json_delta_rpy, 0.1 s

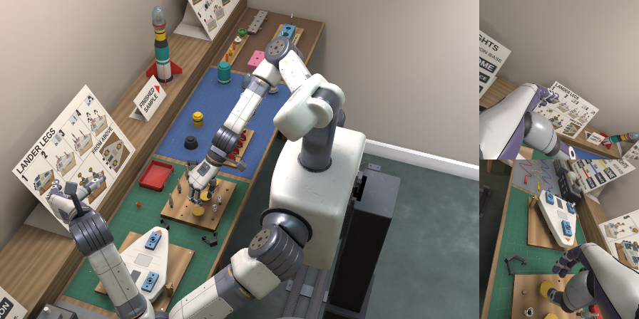R 412 -150 946, 1 0 -100, 50 87 1, 26, tips 15 26 124, 24 67 125, 6 67 125, -10 40 66, -22 39 59. L 565 223 1358, 21 -94 -26, -93 -27 26, 96, tips 15 12 123, 21 -106 124, 4 -106 125, -13 -107 122, -28 -104 102. Camera -85 924 2364, 23 -65 -72, -94 -34 1

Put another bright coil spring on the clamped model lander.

{"right": {"position": {"x": -4.7, "y": -10.2, "z": -13.6}, "rotation": {"roll": 0.3, "pitch": 0.4, "yaw": 0.2}}}
